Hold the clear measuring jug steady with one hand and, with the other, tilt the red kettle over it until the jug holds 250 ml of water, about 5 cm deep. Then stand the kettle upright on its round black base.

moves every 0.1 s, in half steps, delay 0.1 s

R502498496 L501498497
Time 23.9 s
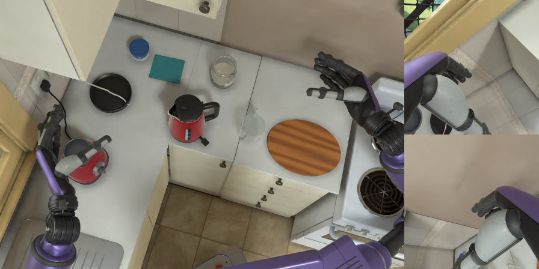C570 R617846432407503536535536586168t526482716i537682718m507683719r478684713l451681680e734922317 L416852379551501586586495449168t526518716i537318718m507317719r478316713l451319680e375925209

R502492496e497484514 L503492498e517514518
R502480496e484488523 L502480496e537528533
R502466496e476482529 L502464496e554530543
R502454496e476468529 L503452498e559518547
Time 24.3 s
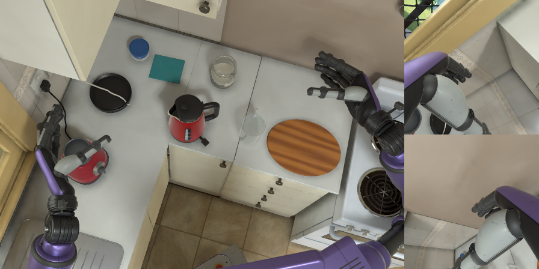C570 R617842432407503536535537586168t526482716i537682718m507683719r478684713l451681680e730922319 L416848379551501586586495449168t526518716i537318718m507317719r478316713l451319680e381928213

R502444496e477458530 L503442498e560506549
R502442496e480454528 L503442498e556498546
R501446497e483454524 L502448499e550492538
R501454497e485458517 L502454499e545488530
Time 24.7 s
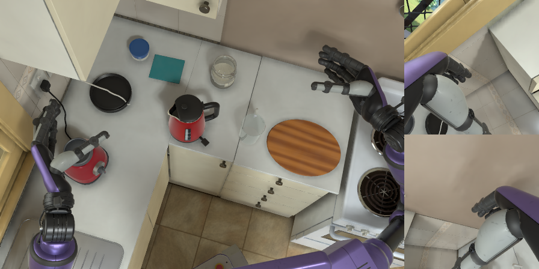C570 R617831432407503536535537586168t526482716i537682718m507683719r478684713l451681680e725915324 L416836378551502586586495449168t526518716i537318718m507317719r478316713l451319680e391926220

R501454497e484460516 L502456499e543486527
R502456496e483462514 L502458499e541484525
R503454498e482460517 L502454499e544480528
R501454497e481460518 L502454499e544480528
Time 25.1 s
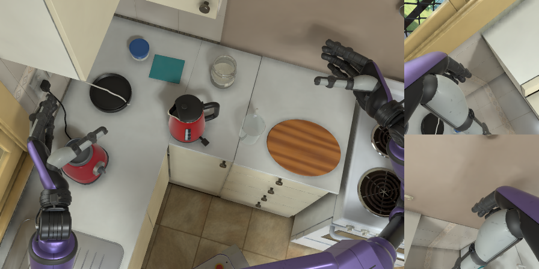C570 R617822432407503536535537586168t526482716i537682718m507683719r478684713l451681680e722909325 L416827379551501586586495449168t526518716i537318718m507317719r478316713l451319680e398922224

R501456497e479462519 L502454499e545480530
R501460497e475468517 L502460499e549484529
R502468499e472478512 L502472499e553488524
Re473492514 L504484499e551502525
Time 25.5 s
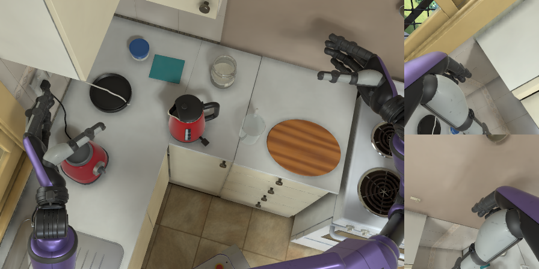C570 R617814432407503536535537586168t526481716i537682718m507683719r478684713l451681680e717903327 L416819379551501586586495449168t526518716i537318718m507317719r478316713l451319680e407918228

Le536510521
hold
hold
hold
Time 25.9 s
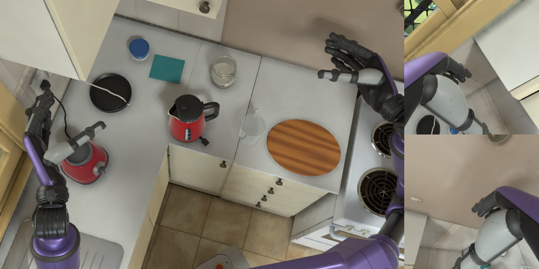C570 R617814432407503536535537586168t526481716i537682718m507683719r478684713l451681680e715904328 L416819379551501586586495449168t526518716i537318718m507317719r478316713l451319680e412919231

hold
Rt516509503i501507497m500502500
Rt569551499i503520491m500520497r499508498l499501499
Rt601603473i506545475m500548488r497531489l495507495
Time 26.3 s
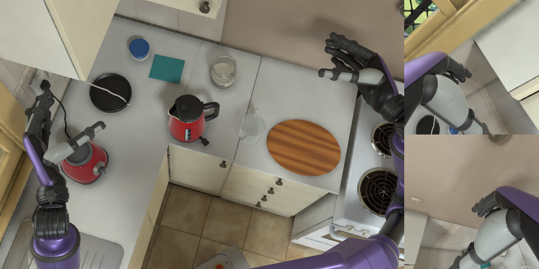C570 R617814432407503536535537586165t555497720i538686717m507690719r478686712l451680680e715904328 L416819379551501586586495449168t526518716i537318718m507317719r478316713l451319680e412919231

Rt579642437i508558461m501565473r495542481l487522484
Rt504643419i507551458m501552471r493552466l482535470
Rt467593444i504525476m501532475r495530477l484531470 L501498497
Rt475536477m500516485r497514488l491518479
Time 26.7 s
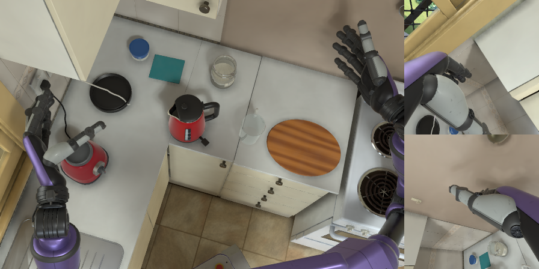C570 R617814432407503537535537586058t615669637i546746677m508761687r471744680l434710657e715904328 L416819379551501586586495449168t526518716i537318718m507317719r478316713l451319680e412919230

Rt488509496i500495503m500505494l497505493
Rt498500501i498464519m500478516r501490508l499501498
Rt502496504i495423520m500431530r503456522l503479515
Rt510491505i496419504m500400516r505420516l508445520
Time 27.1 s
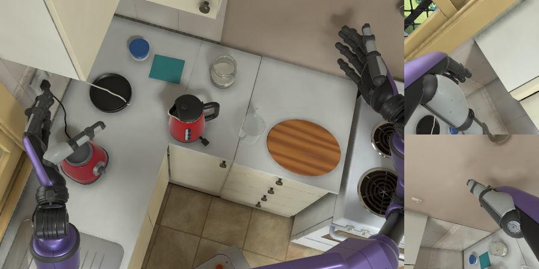C570 R617814432407503536535537586017t606675635i543702697m508734702r471727691l432708658e715904328 L416819379551501586586495449168t526518716i537318718m507317719r478316713l451319680e412919230

Rt505493505i497443489m501420492r505417497l511425510
Rt503498500i499475490m501455485r503443484l509438490
Rt503499499i500490495l504467487
Rt501498501i500495497
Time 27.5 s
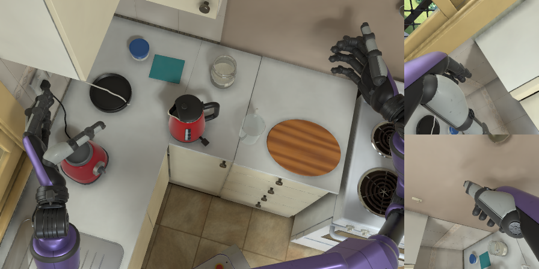C570 R617814432407503536535537586000t613669638i541644686m509649694r476639686l444624662e715904328 L416819379551501586586495449168t526518716i537318718m507317719r478316713l451319680e412919230

Rt500498502l500496497
R493504500503500501500
R485514506l500499499
R467530515507500503500
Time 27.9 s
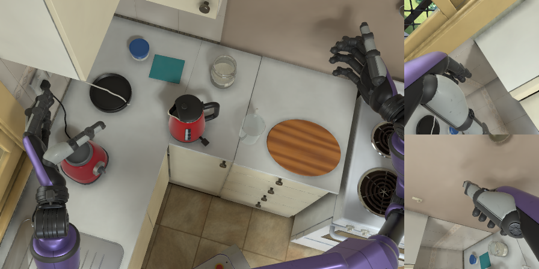C570 R615815433407503536535535587000t613667639i540641684m509648694r476638685l444620659e714905328 L416819379551501586586495449168t526518716i537318718m507317719r478316713l451319680e411919230

R452544526509502503500
R437560529509502503500
R430564526511504505500
R428568523511504505500
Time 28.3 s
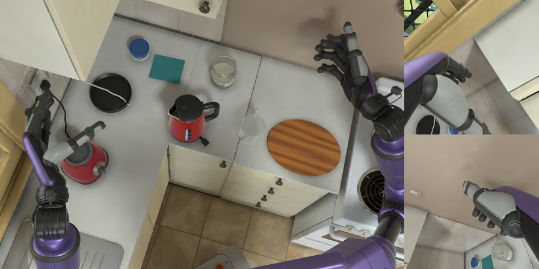C570 R603826439407499536534529589000t613667639i540641684m509648694r476638685l444620659e707915325 L416819379551501586586495449168t526518716i537318718m507317719r478316713l451319680e412919230

R428570518509504503500
R427570514509504503500
R425570510509506503500
R422570507509506503500
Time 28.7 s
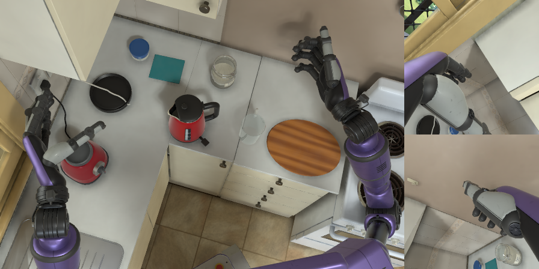C570 R589836443407494537535519592000t612668640i540641684m509648694r476638685l444620659e697926320 L415819380550501586586494450168t526519716i537318718m507317719r478316713l451319680e412919231

R501520502493500497500
R498516521
hold
R472542548494498499500
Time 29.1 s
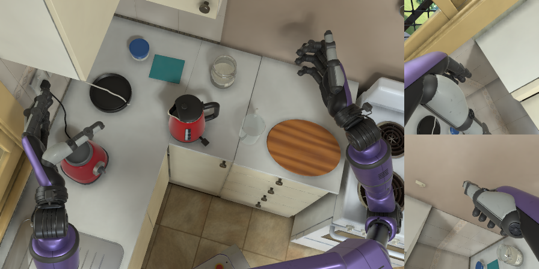C570 R593833437408494539537519591000t613667640i540641684m509648694r476638685l444620659e699926319 L416819379551501586586495449168t526519716i537318718m507317719r478316713l451319680e412919230

hold
R503496498501500502500 L504498499
R503492501500500500500 L517498500498500501500
R503484505 L535498505497500502500t500498500i500501500m500502500r500502500l500501501
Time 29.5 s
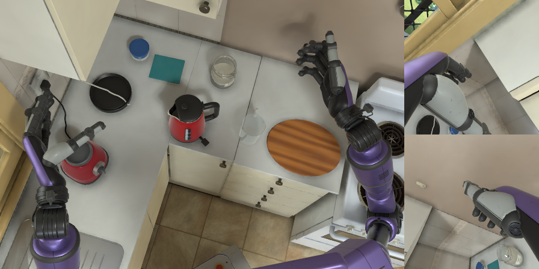C570 R593832436408494538537519591000t613667640i540641684m509648694r476637685l444620659e699926319 L417819379551501586586495449168t526519716i537318718m507317719r478316713l451319680e412919231

R500474514 L561500514493500505500t500497501i500502501m500501500
R499468516 L586502519491502508500t500494502i500503501m500502500
R499462516 L605502522488502511500t500496501e506472540
R500462514 L612504525488502511500t500498500m500502500r500501500l500501501e484454533
